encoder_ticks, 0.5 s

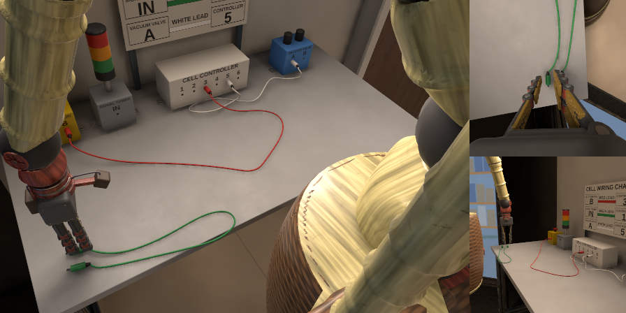R joints -48 36 37 83 -1 24 -31, 411 429 55, 0 0 -100, -98 18 0, 28. Torso joints 409. Base. Camera -58 388 729, 56 -39 -73, -51 -85 7
1496,2461,2466,2988,2041,2322,1700,28,409,0,0,2048

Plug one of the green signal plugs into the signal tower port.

1494,2490,2471,2969,2043,2307,1702,28,409,0,0,2048
